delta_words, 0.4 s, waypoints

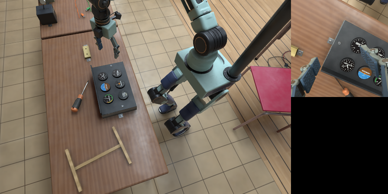R -150 694 619, 0 100 0, 86 0 -52, 90. Base. Camera 874, 5 89 46, 100 -6 0

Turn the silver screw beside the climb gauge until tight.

done
